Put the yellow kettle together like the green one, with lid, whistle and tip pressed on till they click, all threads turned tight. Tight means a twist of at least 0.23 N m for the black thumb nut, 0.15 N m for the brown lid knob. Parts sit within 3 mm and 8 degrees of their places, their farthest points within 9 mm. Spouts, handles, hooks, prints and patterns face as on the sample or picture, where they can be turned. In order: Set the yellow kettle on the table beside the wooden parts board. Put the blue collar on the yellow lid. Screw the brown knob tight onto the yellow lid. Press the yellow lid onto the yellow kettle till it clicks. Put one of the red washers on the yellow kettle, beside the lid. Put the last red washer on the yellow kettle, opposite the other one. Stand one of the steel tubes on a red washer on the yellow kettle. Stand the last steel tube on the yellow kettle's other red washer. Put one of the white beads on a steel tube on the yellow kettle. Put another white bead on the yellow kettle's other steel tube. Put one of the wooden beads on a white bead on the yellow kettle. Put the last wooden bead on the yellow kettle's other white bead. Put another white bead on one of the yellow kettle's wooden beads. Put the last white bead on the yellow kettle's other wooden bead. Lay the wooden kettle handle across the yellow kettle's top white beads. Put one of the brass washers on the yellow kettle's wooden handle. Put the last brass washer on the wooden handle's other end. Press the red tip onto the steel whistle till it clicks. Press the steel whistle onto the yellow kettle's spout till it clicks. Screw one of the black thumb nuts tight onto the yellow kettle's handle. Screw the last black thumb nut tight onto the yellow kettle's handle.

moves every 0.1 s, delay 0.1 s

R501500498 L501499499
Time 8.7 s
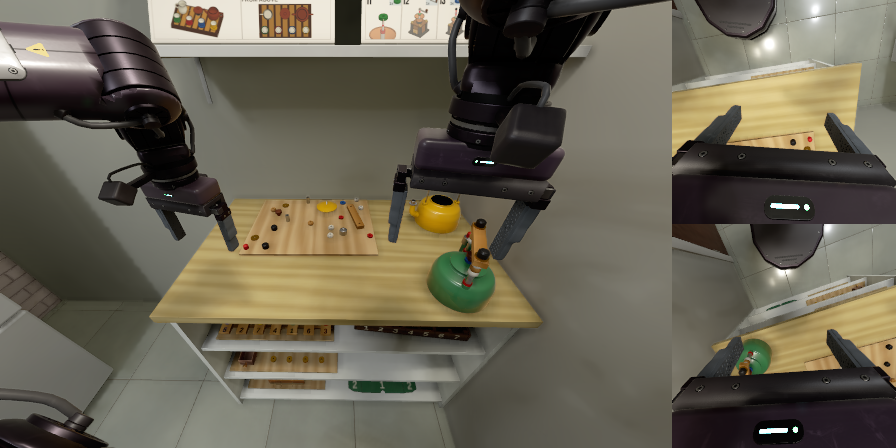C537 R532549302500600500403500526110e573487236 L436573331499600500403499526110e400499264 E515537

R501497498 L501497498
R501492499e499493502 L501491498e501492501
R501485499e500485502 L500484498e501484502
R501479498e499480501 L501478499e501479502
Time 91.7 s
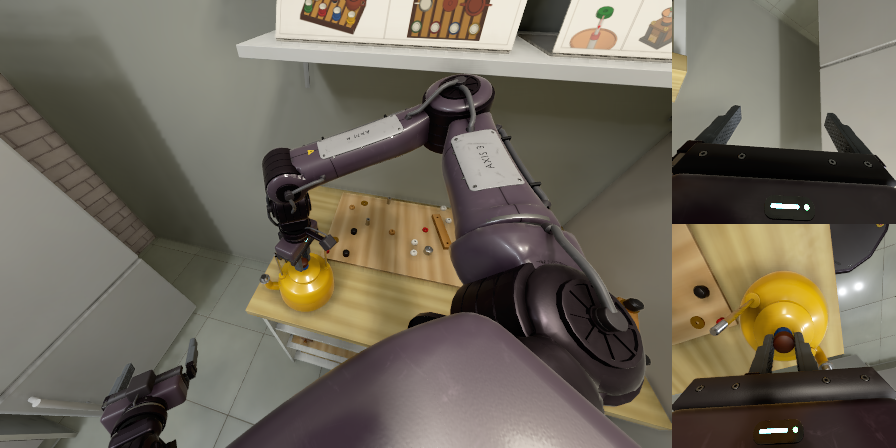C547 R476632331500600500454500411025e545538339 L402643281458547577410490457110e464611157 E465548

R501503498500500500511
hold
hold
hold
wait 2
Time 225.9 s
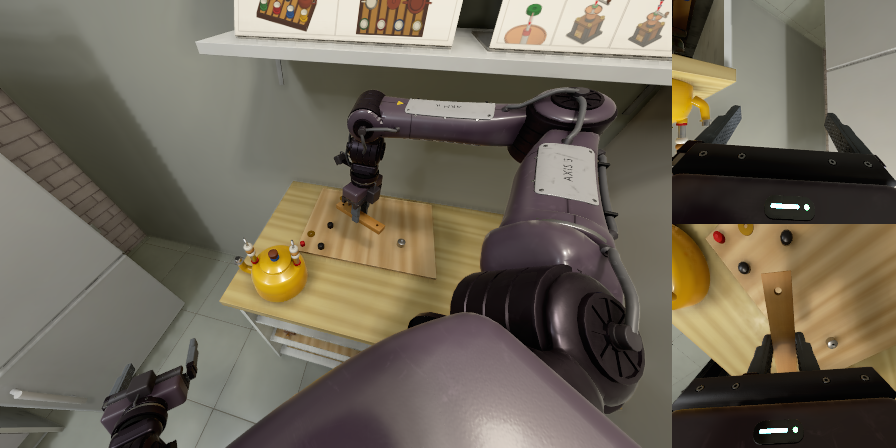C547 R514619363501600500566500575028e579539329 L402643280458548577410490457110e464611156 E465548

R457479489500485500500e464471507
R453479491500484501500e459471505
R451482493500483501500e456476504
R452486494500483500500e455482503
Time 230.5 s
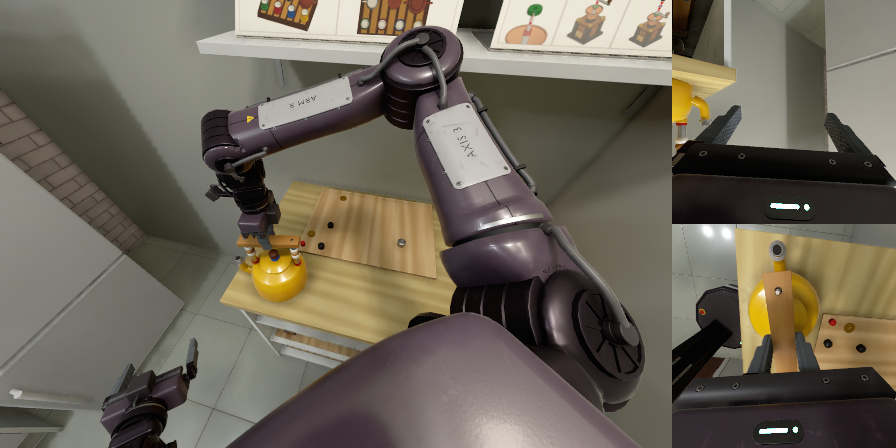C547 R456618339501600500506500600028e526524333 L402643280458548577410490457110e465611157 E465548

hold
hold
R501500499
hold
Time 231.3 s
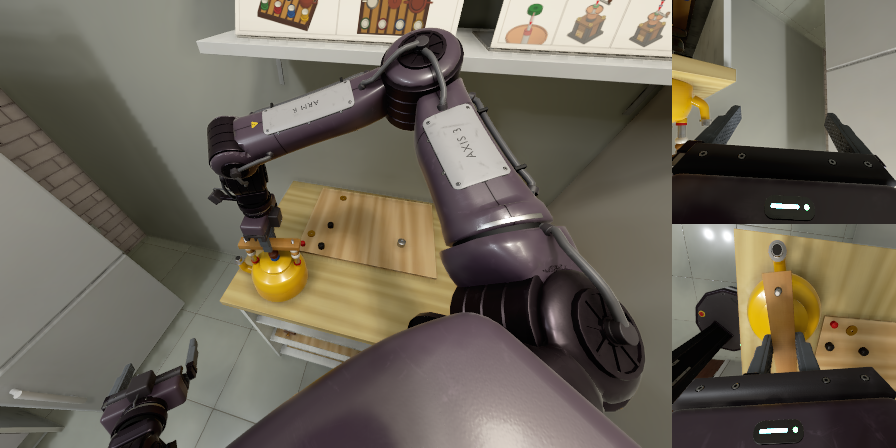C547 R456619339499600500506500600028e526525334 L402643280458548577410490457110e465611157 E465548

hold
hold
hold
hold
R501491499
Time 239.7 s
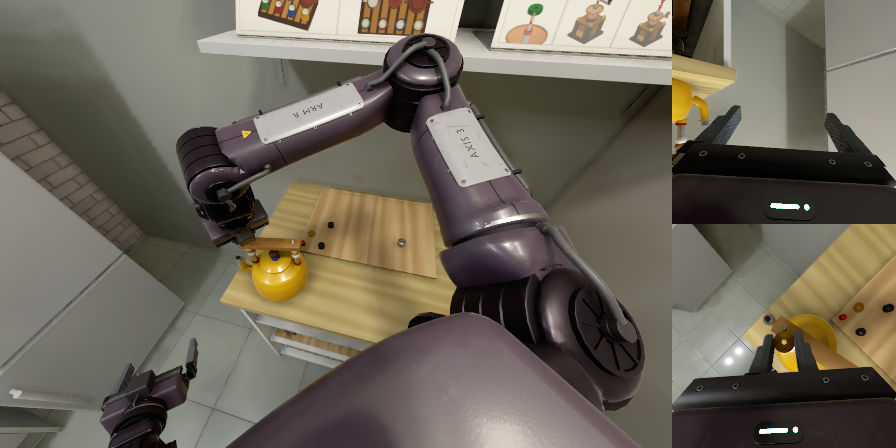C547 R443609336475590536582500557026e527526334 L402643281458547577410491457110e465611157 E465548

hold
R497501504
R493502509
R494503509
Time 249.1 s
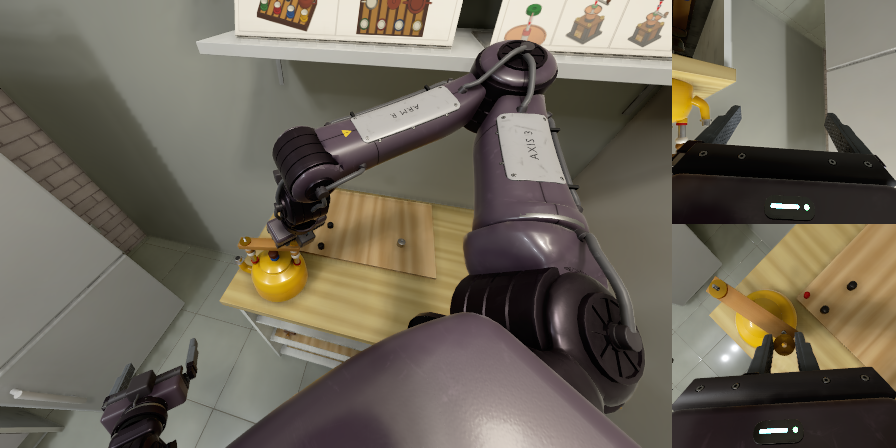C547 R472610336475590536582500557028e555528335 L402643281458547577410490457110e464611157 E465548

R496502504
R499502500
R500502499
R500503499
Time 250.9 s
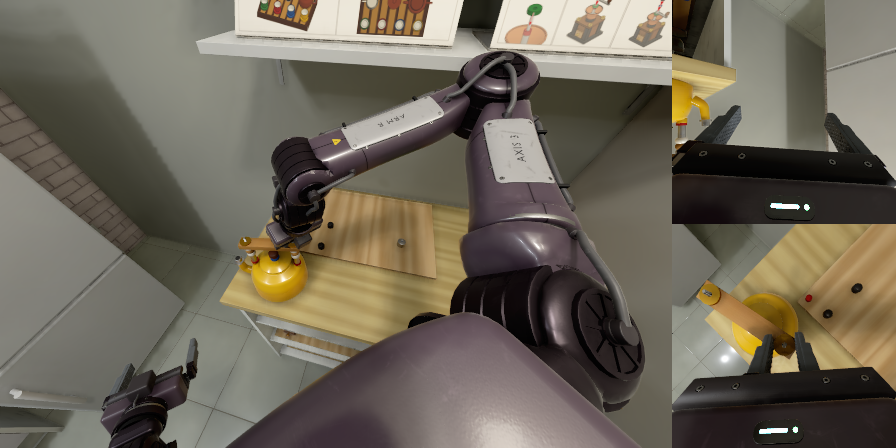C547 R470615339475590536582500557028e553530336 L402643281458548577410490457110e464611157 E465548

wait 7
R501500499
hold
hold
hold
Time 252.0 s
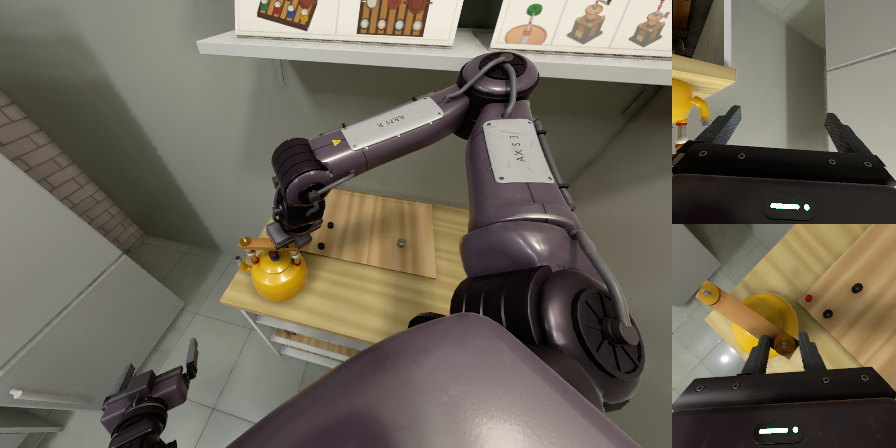C547 R470615339475590536582500557038e553531336 L402643281458548577410490457110e464611157 E465548

R501490499
R501482500500501500492
R501480506498505499500e500488496
R500483513495509498500e495485495
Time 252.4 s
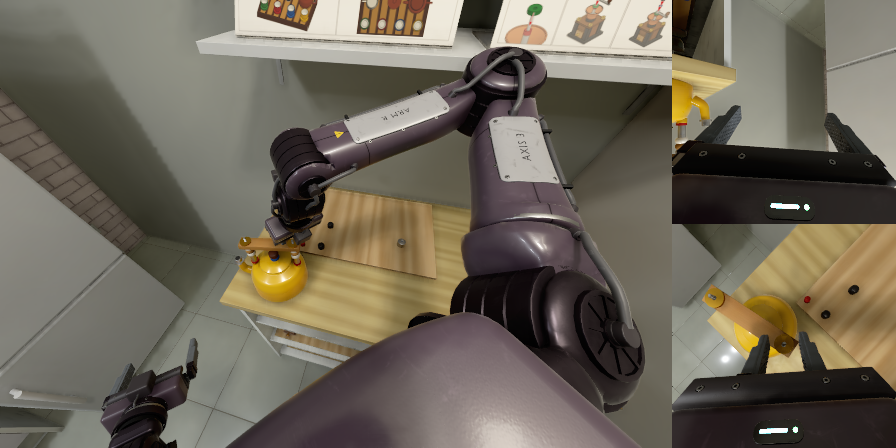C547 R470610340477591535584500555038e554528335 L402643281458547577410490457110e464611157 E465548

R500491518493512497500e490490497
R501500521492514496500
R501507522491515495500
R501511523491516496500
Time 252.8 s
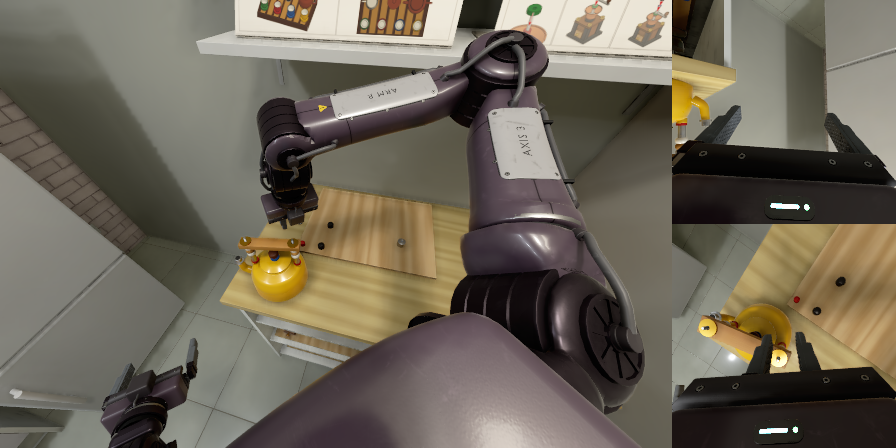C547 R470609349489596527593501536030e549526335 L402643281458548577410490457110e464611157 E465548

R501518522491516497500
R500526522490516498500
R499536522490515498500
R500543521491515499500
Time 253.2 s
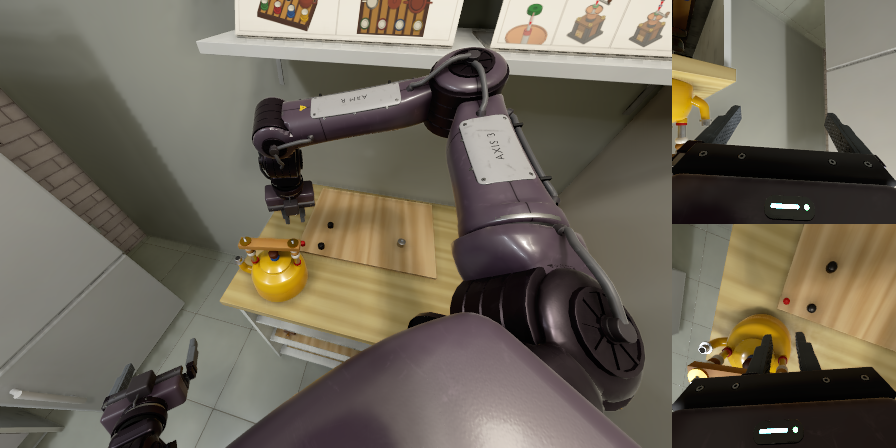C547 R470618359497599515599501515030e544530337 L402643280458548577410490457110e465611157 E465548

R500544518492514499500
R500541514492512499500
R500541511495509500500e482522502
R500540509498505501500
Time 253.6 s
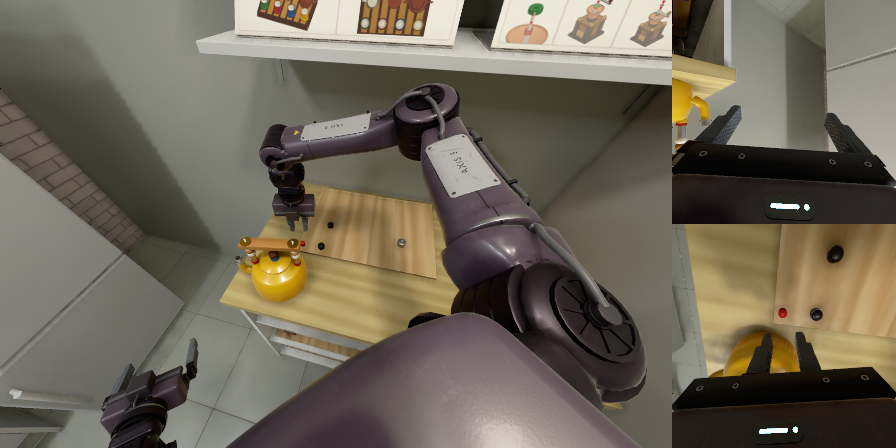C547 R470638366501600502600499495030e535541339 L402643280458548577410490457110e465611156 E465548

R499530505499503501500
R500519502499502500500
R500508500
hold
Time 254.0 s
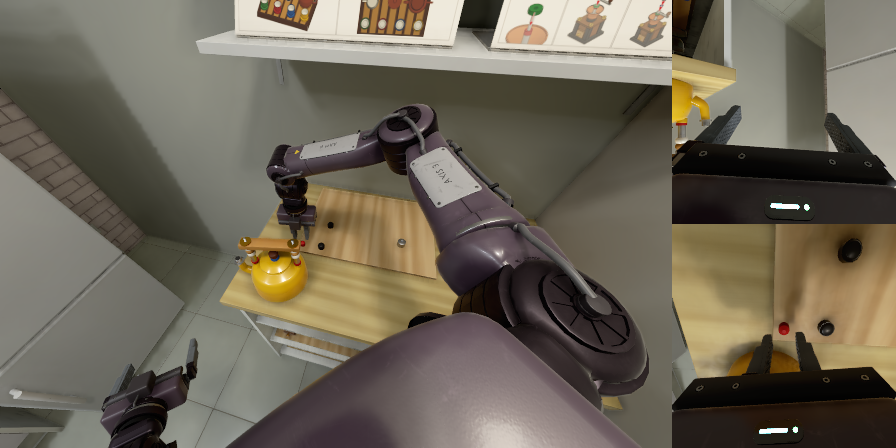C547 R470650369500600500600499491030e531548340 L402643280458548577410490457110e465611156 E465548

hold
hold
hold
R500506499
R500513499
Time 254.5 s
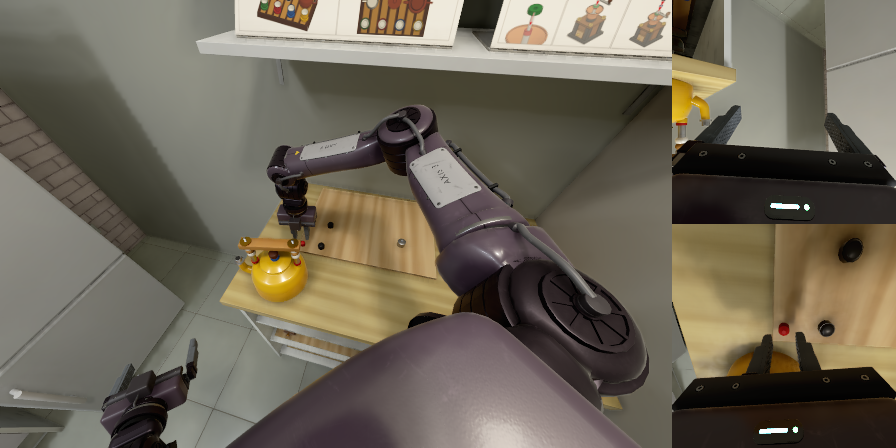C547 R470650369500600500600500491030e531549340 L402643280458548577410490457110e465611156 E465548

R501516499
R500515499
R501513498
R501510499
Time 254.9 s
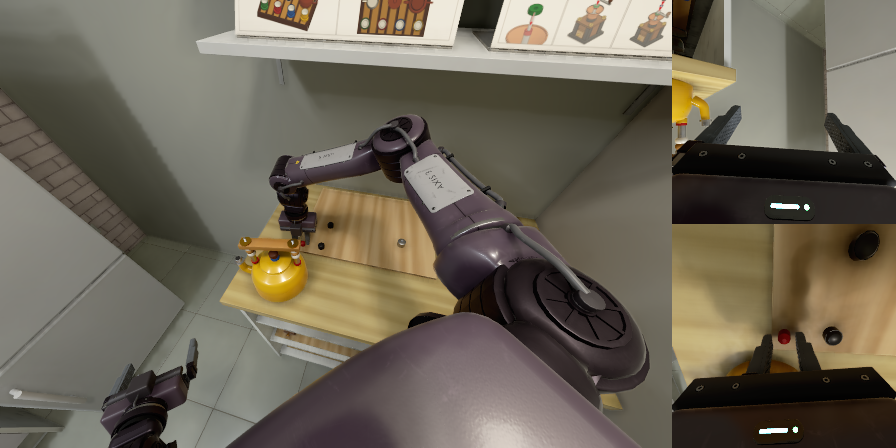C547 R470658369500600500600500491030e529553339 L402643280458548577410490457110e465611156 E465548

R501506499
hold
hold
R500498499500500501470
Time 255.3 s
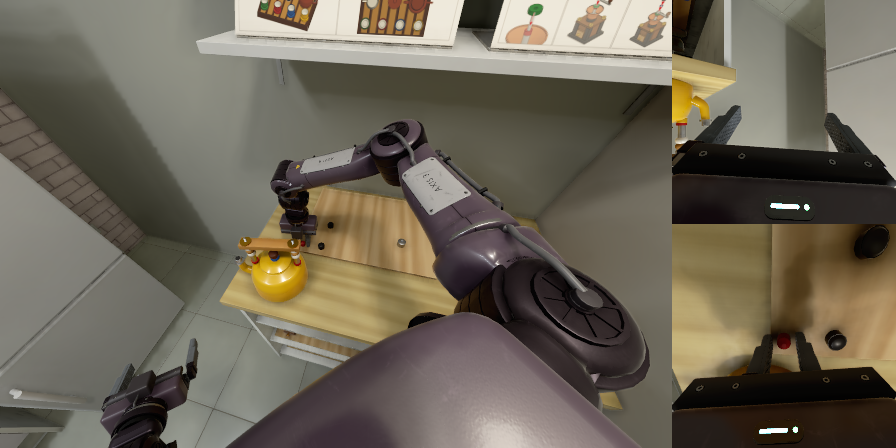C547 R470660369500600500600500491030e528554339 L402643280458548577410490457110e465611156 E465548

hold
R501499499500500500500
hold
hold
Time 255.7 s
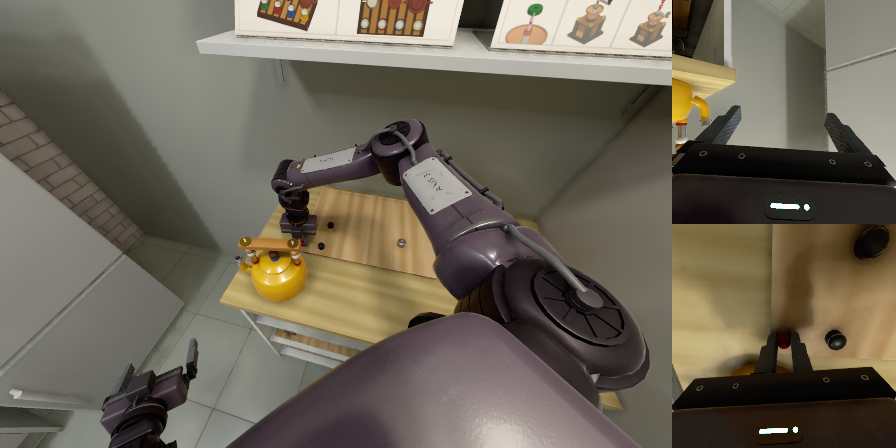C547 R470660369500600500600500491016e529554340 L402643280458548577410490457110e465611156 E465548

hold
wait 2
R500492499
R502483499
R510474499500501500500
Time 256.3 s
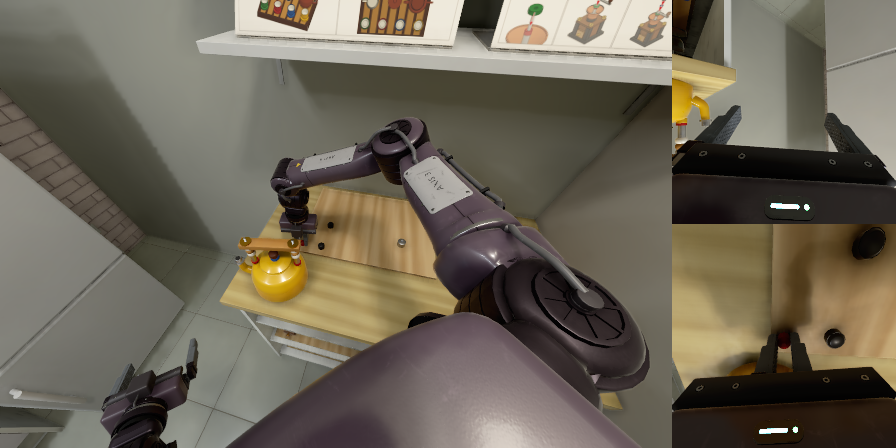C547 R470657369500600500600500491016e529554339 L402643280458548577410490457110e465611156 E465548

R520471498500503500500
R534480497500505500500e535486502
R546494496500507500500e541491500
R551500496500508500500e543499498
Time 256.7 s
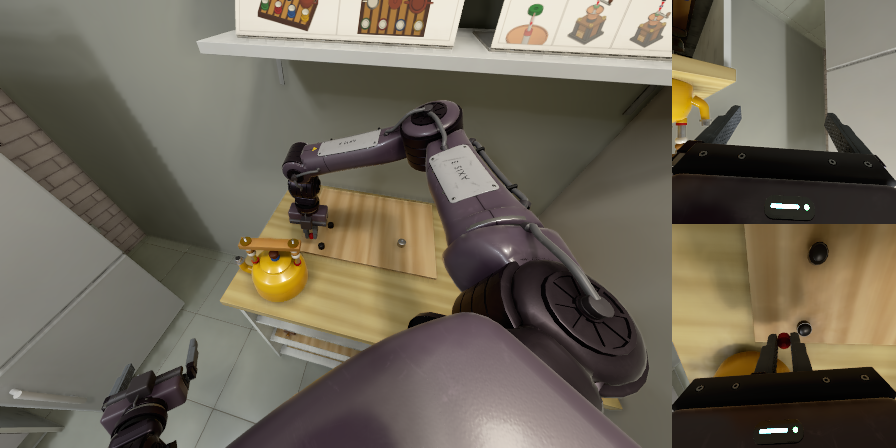C547 R481648368500600500599500485016e540547340 L402643280458547577410491457110e465611156 E465548

R551501497500507500500e544501495
R551501496500507500500
R550501495499508499500
R549499496500508499500
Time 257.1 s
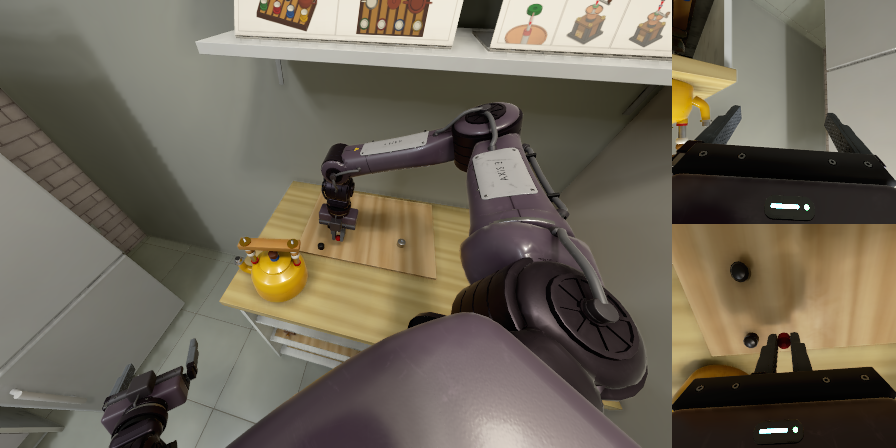C547 R503649366499600500597501474016e561547338 L402643280458548577410490457110e464611156 E465548

R550501496500507500500
R550501496500507500500
R550500496500508500500
R549500495500508500500
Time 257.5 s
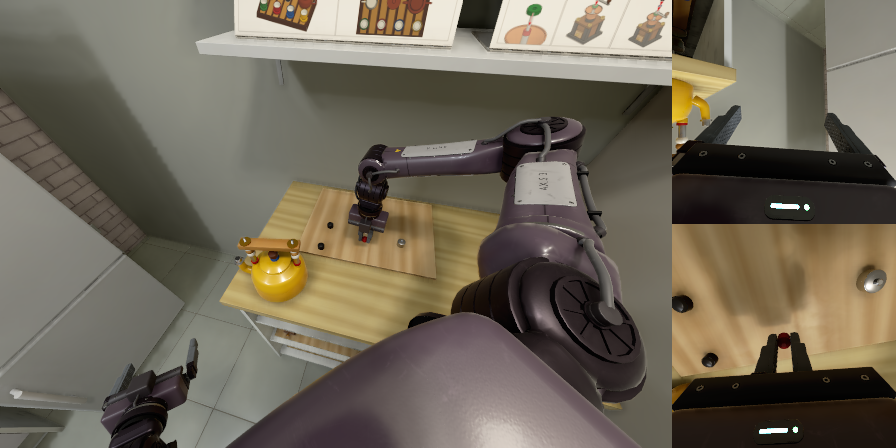C547 R528650365500600500592500461016e584550327 L402643280458547577410490457110e464611156 E465548

R549500496500507500500
R546500496500506499500
R539500496500506499500
R528500497500505500500
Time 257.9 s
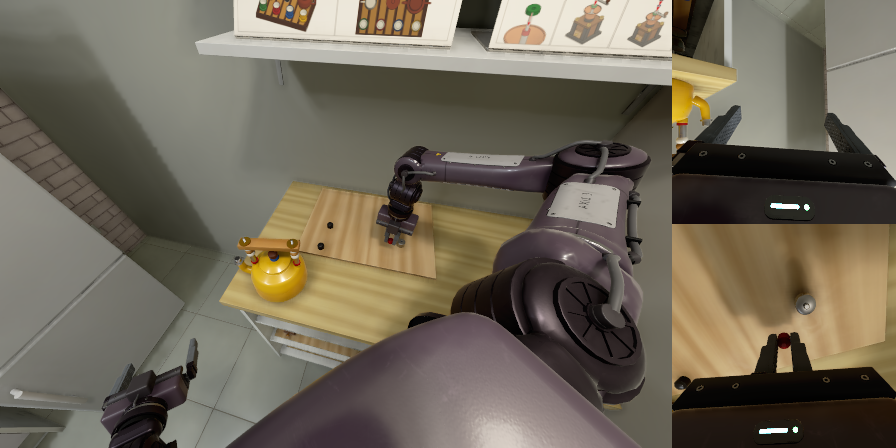C547 R548650363500600500588500452016e597553316 L401643281458547577410490457110e464611157 E465548

R517499498
R508499499500501499500
hold
hold
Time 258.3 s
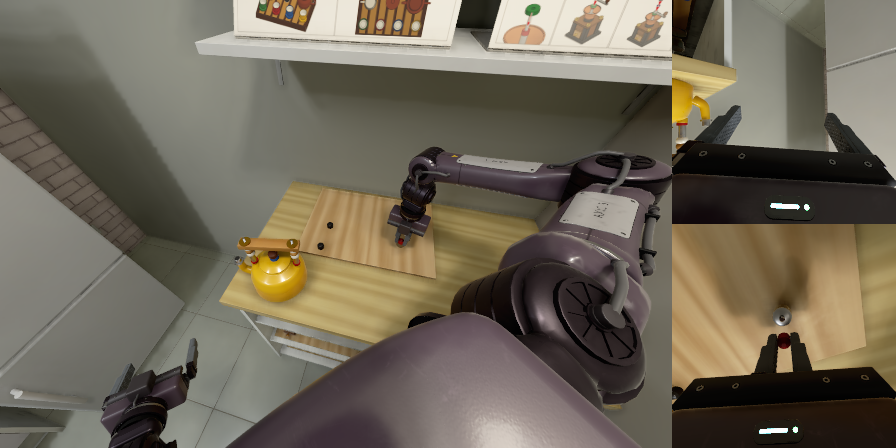C547 R553650363500600500587500450016e599554313 L401643281458548577410490457110e464611157 E465548

hold
R503500503
R505501508
R505501510
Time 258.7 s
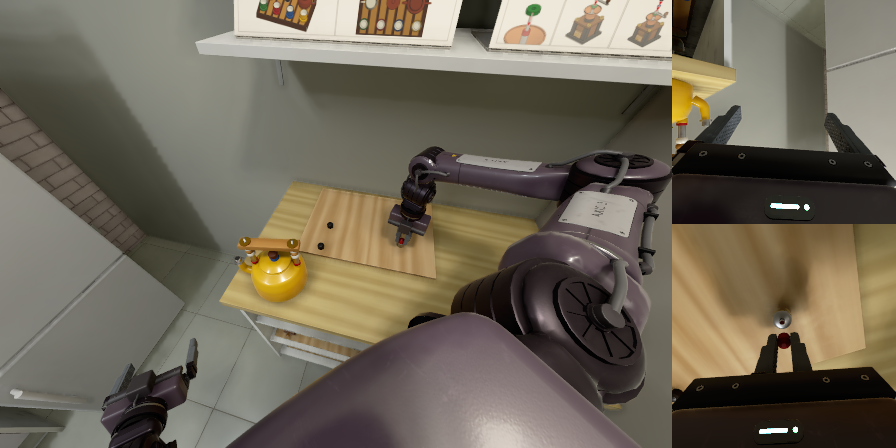C547 R554651365500600500586500450016e599554314 L402643281458548577410490457110e464611157 E465548

R505501509
R503502505501500500500
R501503501
R500503499
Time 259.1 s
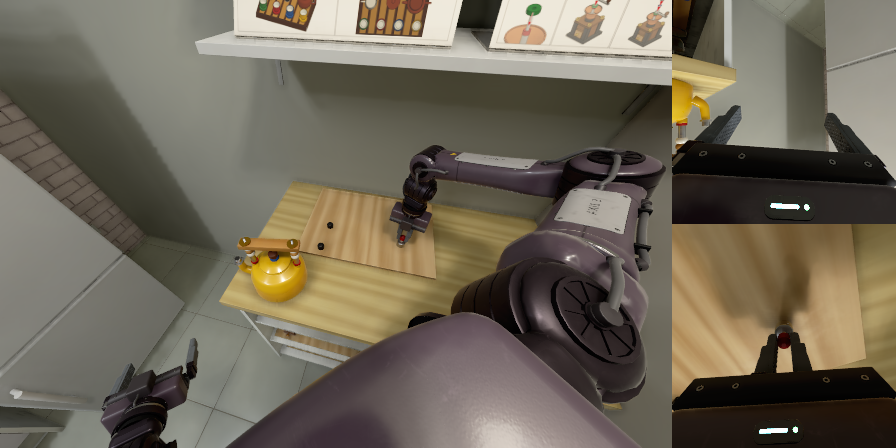C547 R556652368500600500587500450016e598554315 L402643280458548577410490457110e464611156 E465548

R500503499
R500504499
R500505499
R500505499
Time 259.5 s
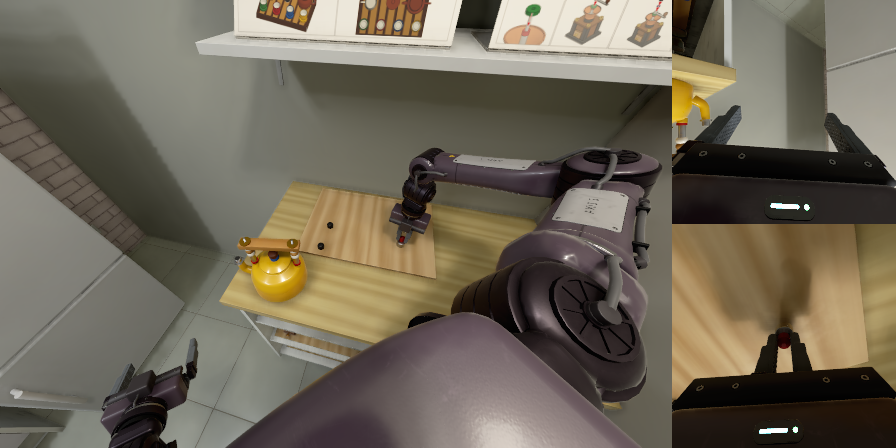C547 R556654369500600500586500450016e597554316 L402643281458547577410490457110e464611157 E465548

R500504499
hold
hold
R500506499
R500508499
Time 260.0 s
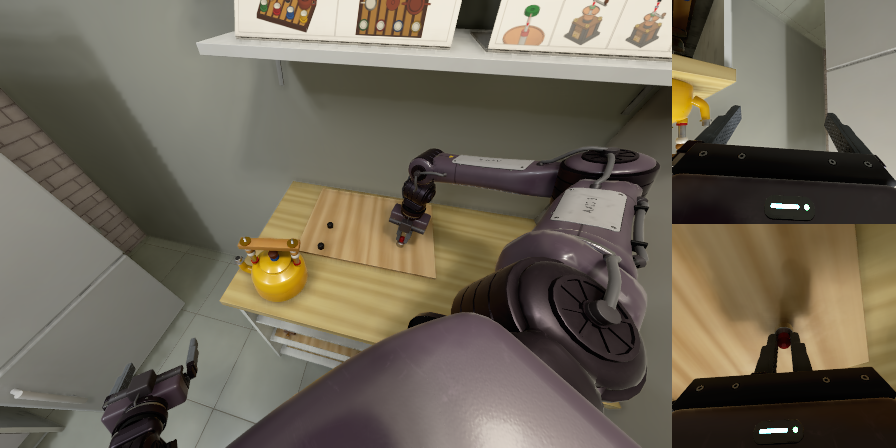C547 R556654369500600500586500450016e597554316 L402643281458548577410490457110e464612157 E465548

R500510499
R500511499
R500512499
R500515499
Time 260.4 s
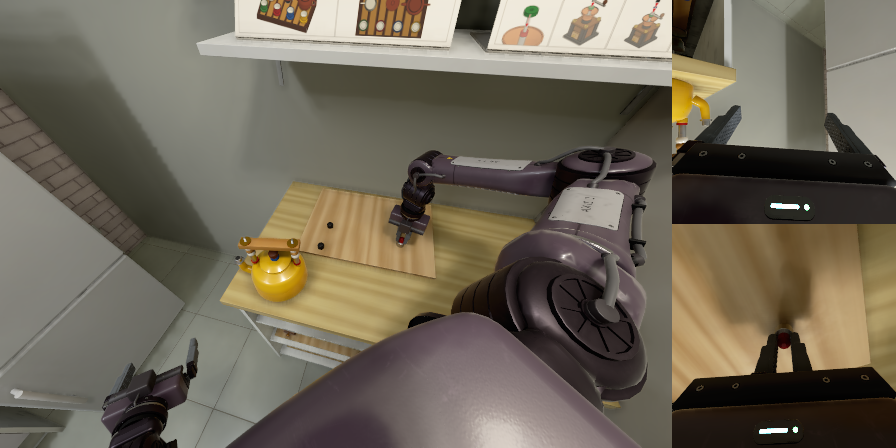C547 R556655370500600501587500450016e597554318 L402643281458547578410491457110e464612158 E465548

hold
hold
hold
R500504499 L508498506499503500460
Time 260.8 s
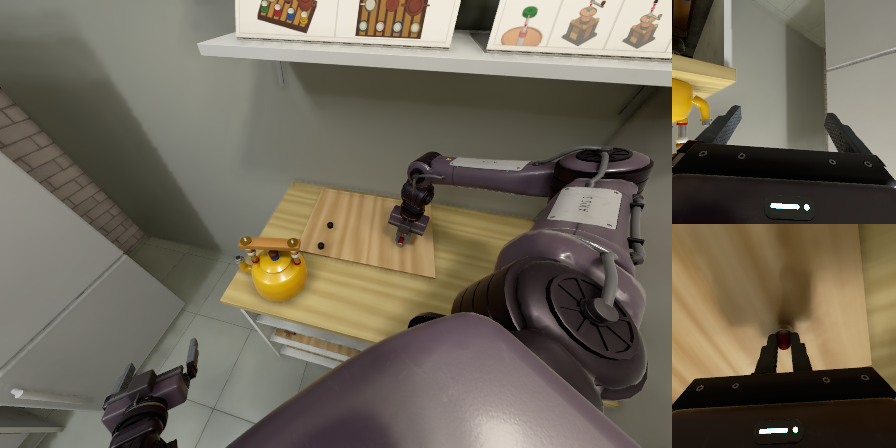C547 R556656370501600501587500450016e596554318 L402643281458547578410491457110e464612158 E465548

R500494499 L518496512499506499460
R496475499 L532492519499509498460
R490458498 L543489523498513498500
R475460496500503500500 L548487524498515497500
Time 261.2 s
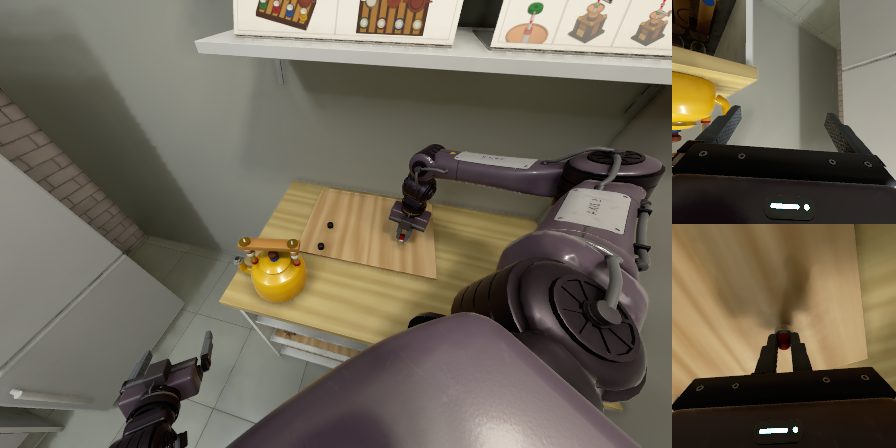C548 R554649368500600500587500450016e598554314 L412641286468550580406491467108e463612157 E465548

R460470495500506500500 L549488525498516497460
R451476497500507500500 L549489526498516497460
R450478498500507500500 L549489527498516497465
R451479498499506500500 L550489527498516497500e499516528
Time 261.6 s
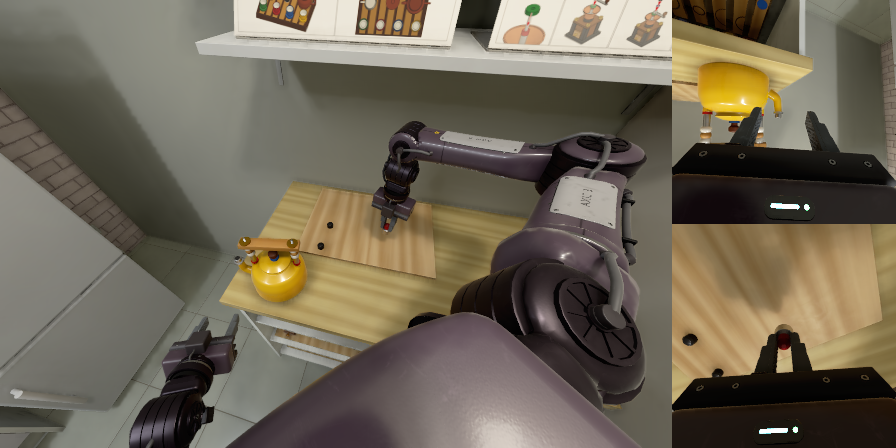C547 R534635368500600501581500442016e590550323 L437635300492554584400495494043e460619166 E465548

R452479496500506500500e468483522 L551488525498516497500e502515533
R452479496500507500500e465475519 L549488524498516497500e503514536
R452478495500507500500e462472517 L545489523498515498500e505512539
R452478493500506500500e461475514 L535493522498511498500
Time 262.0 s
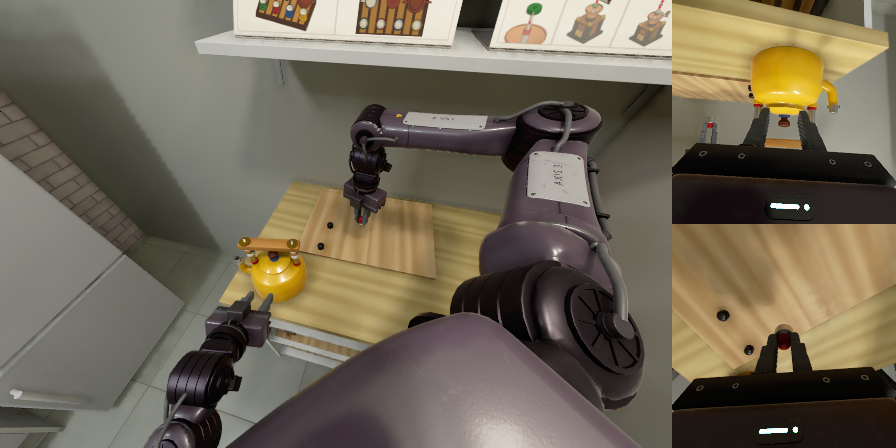C548 R513626367500600500575500434016e575540331 L458630311513557581402499517036e461624181 E465548

R452478490500506500500e462476510 L525496522499507498500
R453478487500506501500e462474506 L518500525
R454478485500506501500e463476503 L512503527500501500500
R455478483500506500500e462481502 L507503523
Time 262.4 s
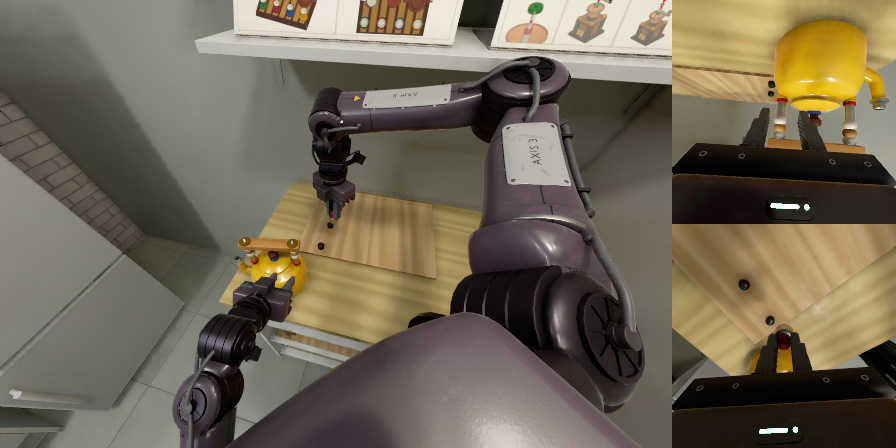C548 R495617363500600500569500428016e562531334 L466630321519558579403500523036e461626190 E465548

R455478482500506500500e461480499 L504502516
R455478482500506500500e460479496 L502501507
R455479482500507500500e458479492
R453482481500507501500e457485491
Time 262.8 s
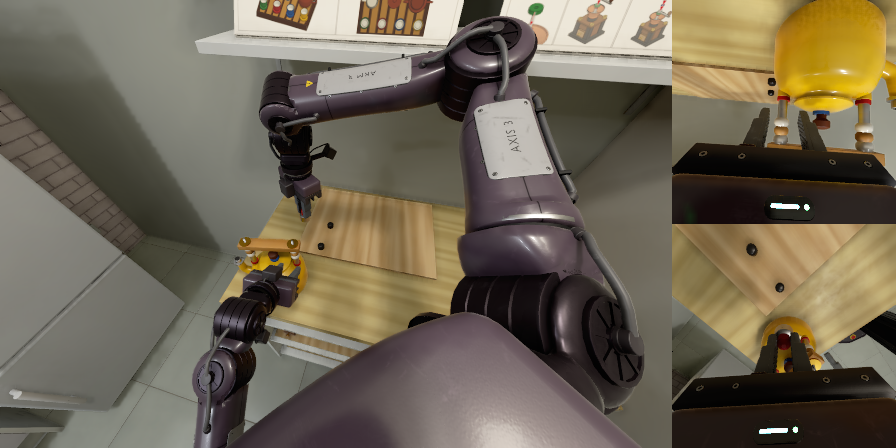C548 R475608356500600500562500421016e546522333 L468631327519558579403500524036e460627198 E465548

R452486481500506500500
R451492481500506500500e454496490
R451496481500507500500e452495485
R451498481501507501500e453500484
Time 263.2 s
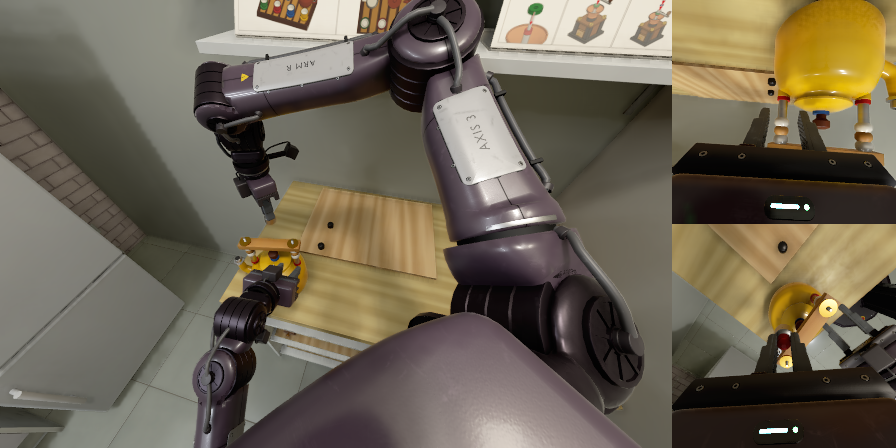C548 R451603347501600500552499415016e521516327 L468631327519558579403500523036e460627198 E465548

R452500481501507501500e453508484
R453506481500507500500e453514482
R456514482500507500500e454519481
R466528487500505501500
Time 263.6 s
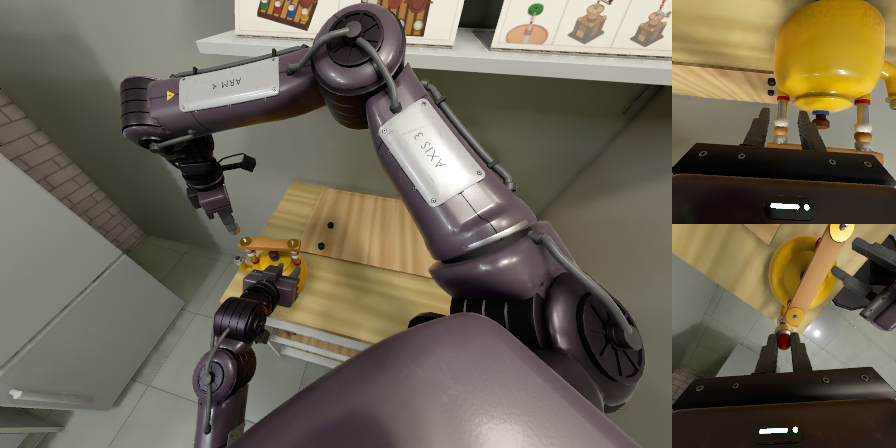C547 R432605341501600500544500410016e506519322 L468631327519558579403500523036e460627198 E465548

R477541491
R487545495501501501500
R494541497501501500500
R497530498
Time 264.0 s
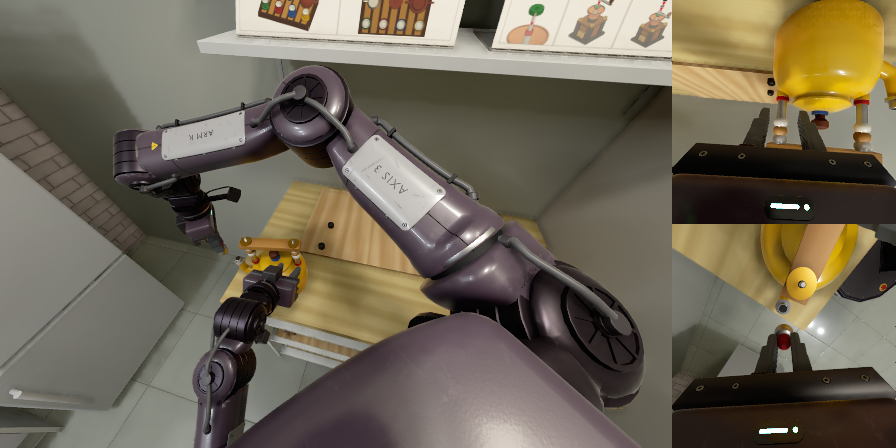C548 R423623337500600500540500408016e494531318 L468631327519558579403500523036e460627198 E465548

R499518498
R500507498
R501501499
hold
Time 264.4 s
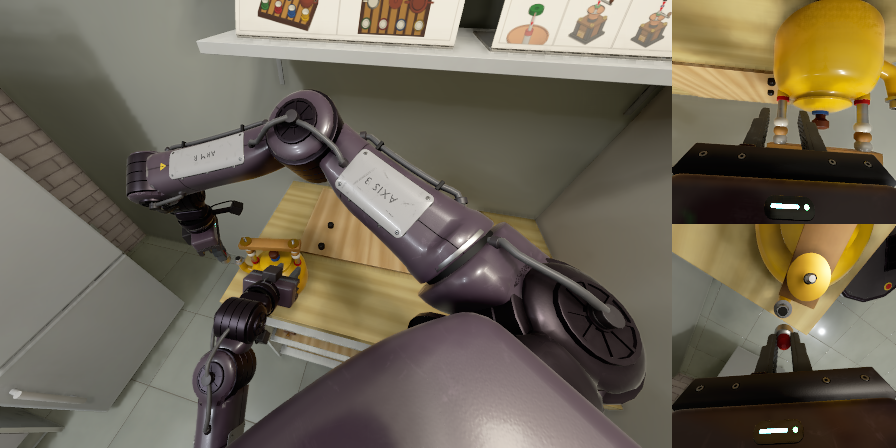C548 R422630337500600501540500408016e491537318 L468631327519558579403500523036e460627198 E465548

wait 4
R502499499
hold
hold
R501499499
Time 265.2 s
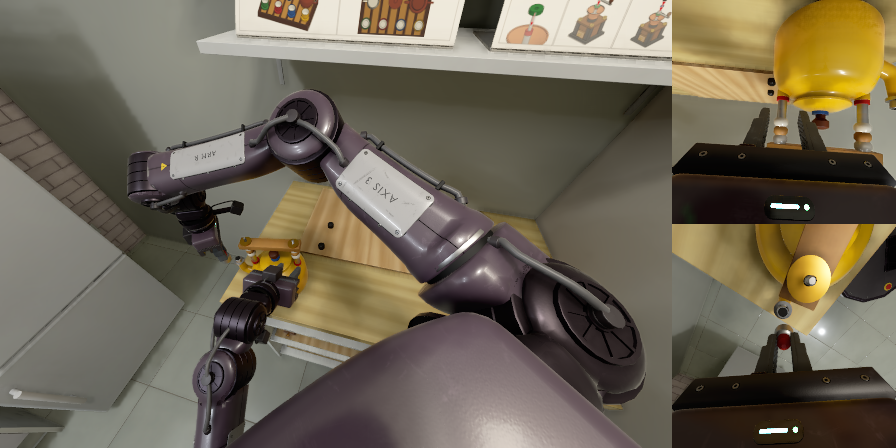C548 R422630337500600500540500408016e492537319 L468631327519558579403500523036e460627198 E465548

hold
R504499500
R510500503
R515501505
R516501505499501501500
R512501504
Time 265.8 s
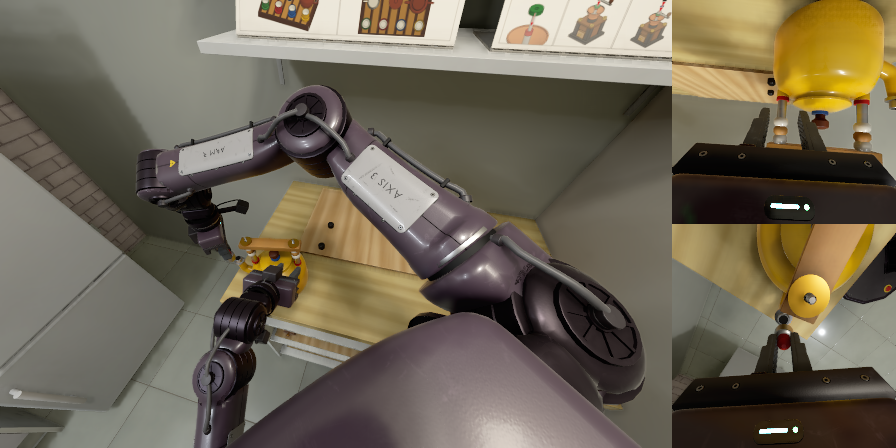C547 R425630339500600501540500408016e495536321 L468631327519558579403500524036e460627198 E465548

R507502502500500500500
R503503499
R501504499
R500505499
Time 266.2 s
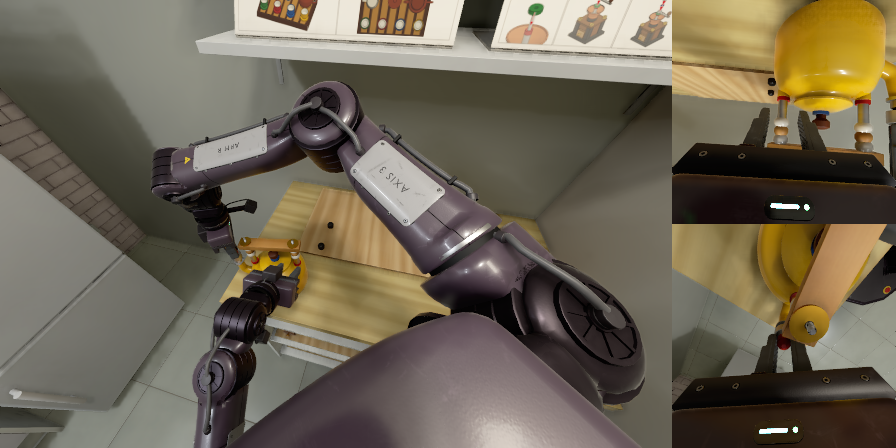C548 R428631340500600500540500408016e498536324 L468631327519558579403500523036e460627198 E465548

R501507499
R501506499
hold
hold
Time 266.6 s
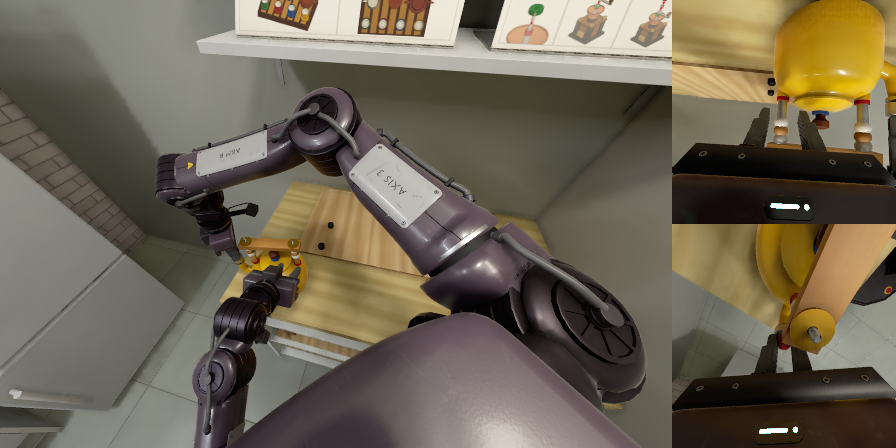C548 R428634340500600500540500408016e497538324 L468631327519558579403500523036e460627198 E465548

hold
L503499507
L506499514501500500500
L507498518
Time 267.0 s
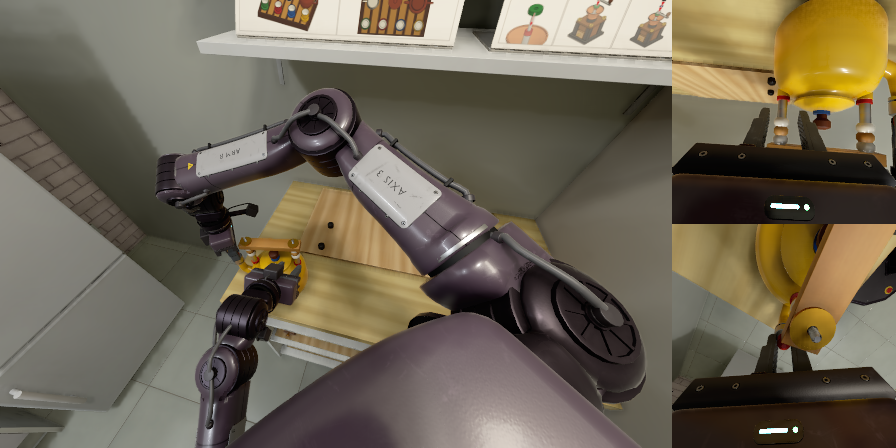C547 R428634340500600500540500408016e497538324 L469631330519558579403500523036e460628199 E465548

L506499518
L505499516
L504499512
L502499506
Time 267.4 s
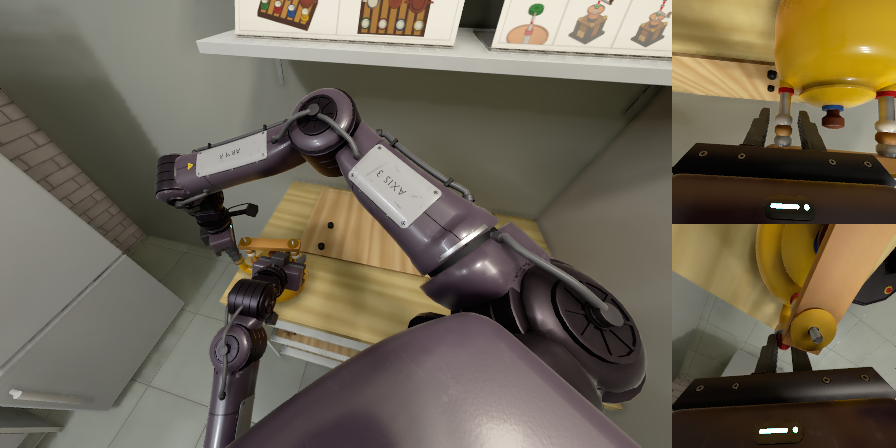C548 R428634340500600500540500408016e497538324 L471631337519557580403500524036e459627207 E465548

L501499501
hold
L501500499500500500463
hold
hold
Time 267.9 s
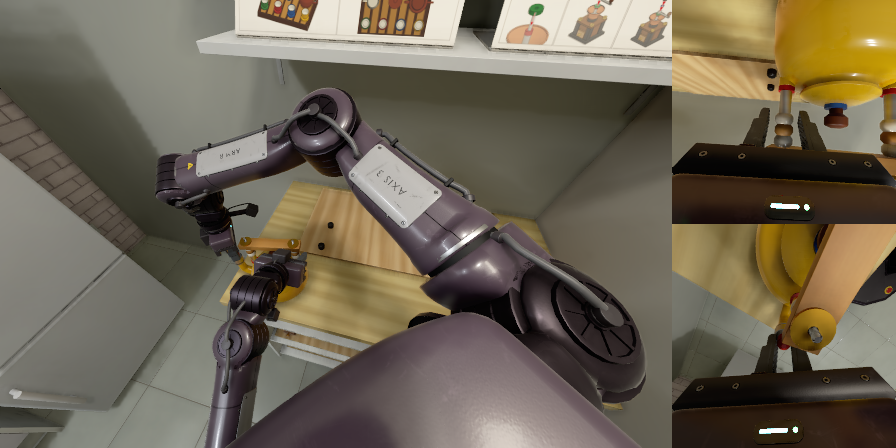C548 R428634340500600500540500408016e497538324 L472631338519557580403500523036e459627209 E465548

hold
hold
hold
hold
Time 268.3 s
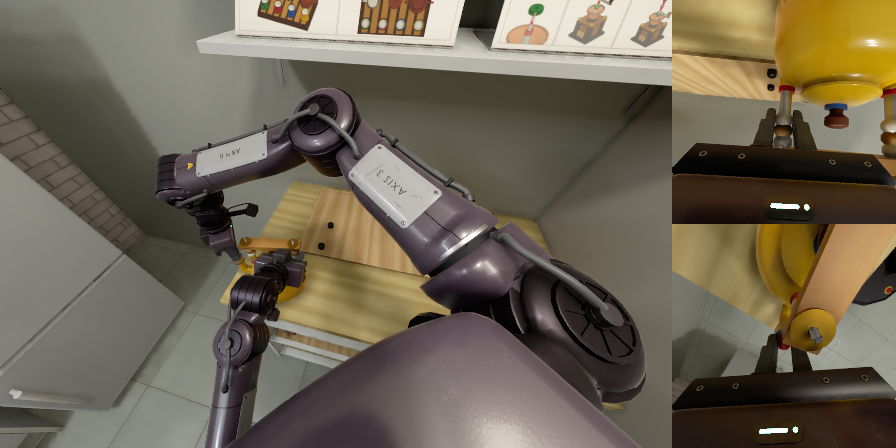C548 R428634340500600500540500408016e497538324 L472631338519557580403500524021e459627208 E465548

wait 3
L500500498
hold
hold
R501502499
R501505499
R501507499
R501510499
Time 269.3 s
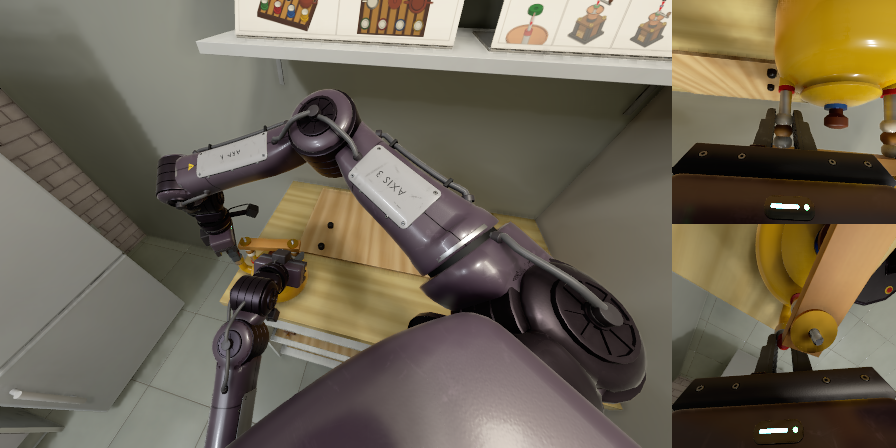C547 R428635340500600500539500408016e497539324 L471631339519557580403500523021e458627209 E465548

R501513499
R501516499
hold
hold
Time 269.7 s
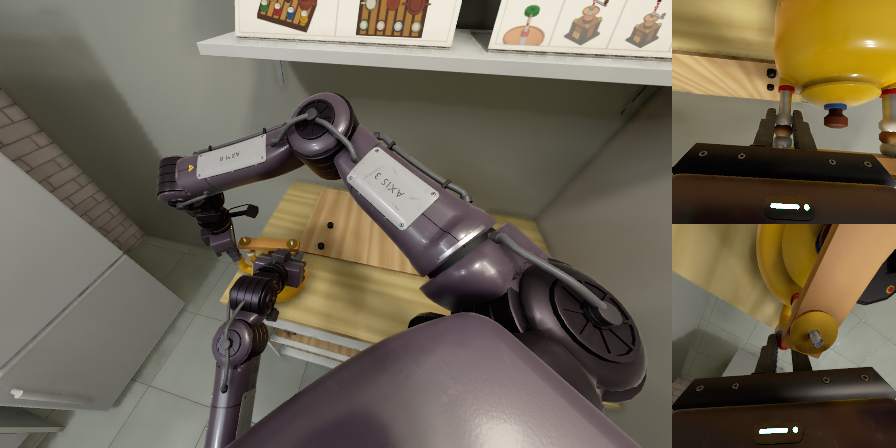C547 R427635341499600500539501408016e496540325 L471631339519557580403500523021e458627210 E465548

hold
R502511499
R502506499
R501502499
R501499499
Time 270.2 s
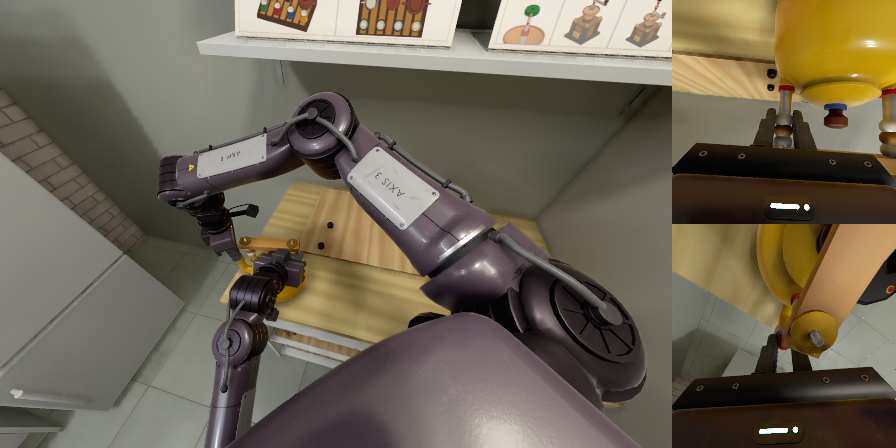C547 R428635341499600500539500408016e496539325 L471631339519557580403500523021e458627209 E465548

R501498499
hold
hold
R501498499500500500511
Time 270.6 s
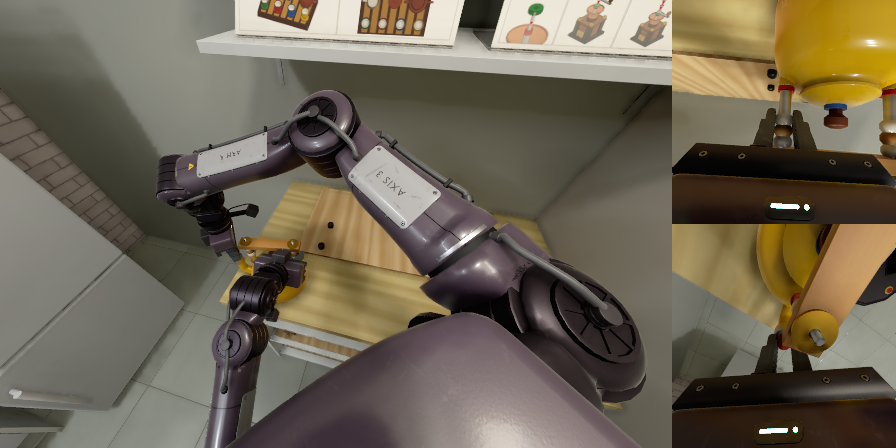C547 R428635340500600500540500408016e497539324 L472631338520557580403500524021e459627209 E465548

hold
hold
hold
hold
hold
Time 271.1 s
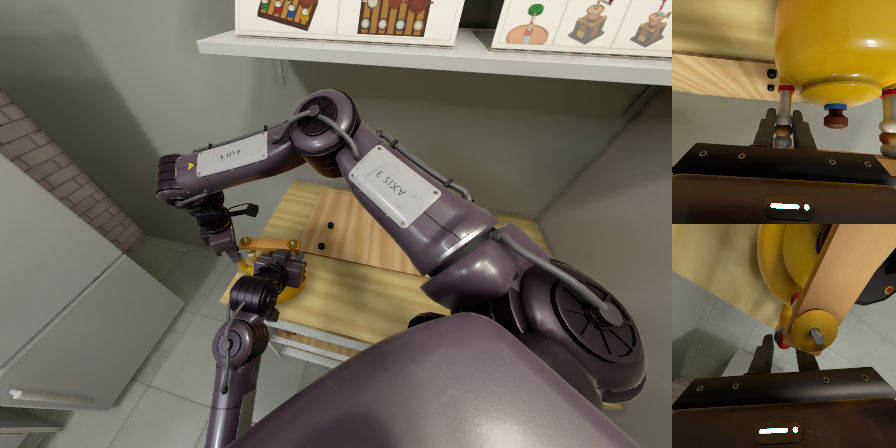C547 R428635340500600500540500408027e497539324 L472631338519557580403500523021e459627208 E465548

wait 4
R500500498
hold
hold
hold
R501491499
R501480499
